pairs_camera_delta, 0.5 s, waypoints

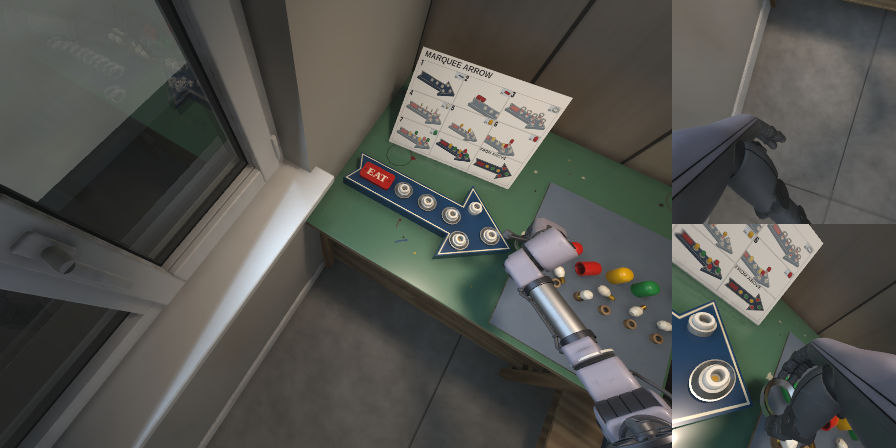R 519 52 873, 11 44 89, 61 -74 29, 48, tips 15 15 124, 23 78 125, 5 79 125, -12 42 56, -28 40 51. L -159 799 841, 30 90 30, 20 25 -95, 96, tips 15 12 123, 26 -105 124, 5 -106 125, -16 -106 122, -40 -102 103. Base. Camera 1733, 0 -36 -93

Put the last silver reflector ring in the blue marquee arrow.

R: position x=-78 y=-90 z=+36 rotation rx=-0.9 ry=-3.8 rz=-15.0 grip=-14 thumb thumb_x=+2 thumb_y=+26 thumb_z=-5 index index_x=-1 index_y=-13 index_z=-2 middle middle_x=+0 middle_y=-13 middle_z=-3 ring ring_x=+0 ring_y=+0 ring_z=+0 little little_x=+0 little_y=-1 little_z=+1 | L: rotation rx=-0.1 ry=+0.1 rz=+0.1 thumb thumb_x=+0 thumb_y=+0 thumb_z=+0 index index_x=+0 index_y=+0 index_z=+0 middle middle_x=+0 middle_y=+0 middle_z=+0 | base forward=+0 left=+0 turn_left=+0.0
